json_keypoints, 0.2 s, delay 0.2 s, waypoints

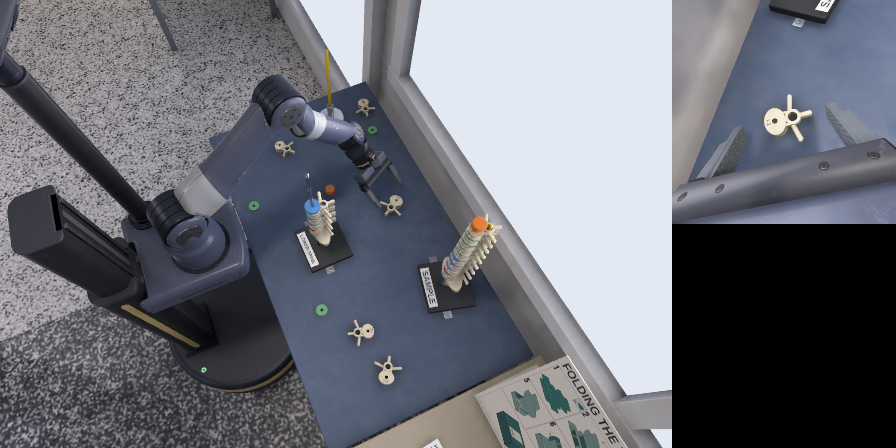R 630 -13 80, 32 -59 -74, -88 -48 0, 97. Base. Camera 253 -581 1287, 14 40 -91, 92 -39 -3
{"arm": {"points": [591.6, 58.2, 169.6, 681.4, 15.4, 80.4, 578.2, -40.5, 80.5]}, "base": [0.0, 0.0, 0.000]}

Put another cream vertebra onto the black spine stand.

{"arm": {"points": [600.3, 39.3, 130.5, 690.3, -3.6, 41.6, 587.2, -59.7, 41.7]}, "base": [-0.1, 0.1, 0.001]}
